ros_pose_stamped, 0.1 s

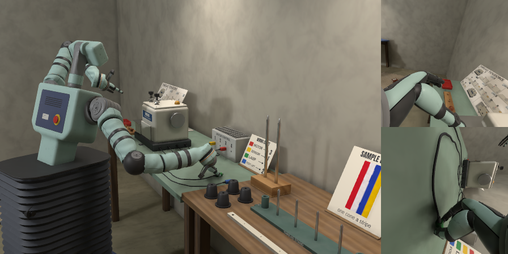R 430 -581 -7, 64 -27 -72, 39 92 0, 4, tips 13 26 105, 13 49 105, 5 37 59. L 485 172 279, 85 -14 -51, -16 -99 1, 81, tips 13 10 103, 18 -89 104, 3 -89 105. Base. Camera -901 -1588 613, 73 64 -24, 66 -75 0
right_pose: {position: {x: 0.4296, y: -0.5807, z: -0.0075}, orientation: {x: 0.186, y: 0.908, z: -0.074, w: 0.368}}
right_gripper: {position: 0.0044}
right_thumb: {thumb_x: 0.0129, thumb_y: 0.0259, thumb_z: 0.1045}
right_index: {index_x: 0.0132, index_y: 0.0491, index_z: 0.1054}
right_middle: {middle_x: 0.0051, middle_y: 0.0366, middle_z: 0.0595}
left_pose: {position: {x: 0.4846, y: 0.1721, z: 0.2786}, orientation: {x: 0.868, y: -0.066, z: 0.491, w: 0.045}}
left_gripper: {position: 0.0806}
left_thumb: {thumb_x: 0.0127, thumb_y: 0.0103, thumb_z: 0.1033}
left_index: {index_x: 0.0178, index_y: -0.0890, index_z: 0.1043}
left_middle: {middle_x: 0.0034, middle_y: -0.0895, middle_z: 0.1053}
base: {forward: 0.0000, left: 0.0000, turn_left: 0.000}

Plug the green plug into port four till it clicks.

right_pose: {position: {x: 0.4321, y: -0.5788, z: 0.0046}, orientation: {x: 0.186, y: 0.908, z: -0.074, w: 0.368}}
right_gripper: {position: 0.0000}
right_thumb: {thumb_x: 0.0139, thumb_y: 0.0407, thumb_z: 0.1006}
right_index: {index_x: 0.0152, index_y: 0.0354, index_z: 0.1004}
right_middle: {middle_x: 0.0051, middle_y: 0.0366, middle_z: 0.0568}
left_pose: {position: {x: 0.4844, y: 0.1723, z: 0.2788}, orientation: {x: 0.868, y: -0.066, z: 0.491, w: 0.045}}
